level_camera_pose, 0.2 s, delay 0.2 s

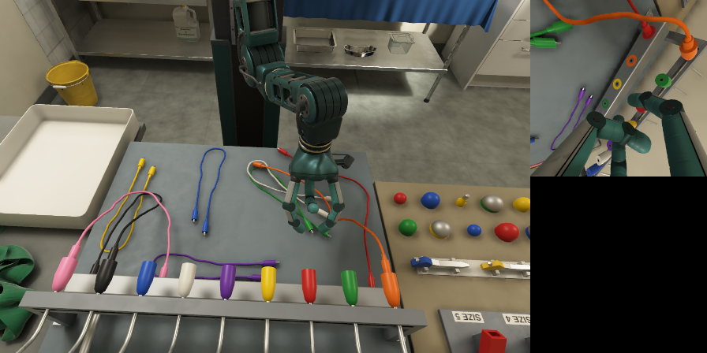R 105 524 290, 1 73 -68, -2 -68 -73, 35, tips 0 30 107, 21 12 152, -21 12 152. Base. Camera 1526, 2 79 61, 100 -3 0
R526631322501573432498432427035t500500500i500500500m500500500 B500500500

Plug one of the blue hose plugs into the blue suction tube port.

R504635331501573431500431427035i499500499
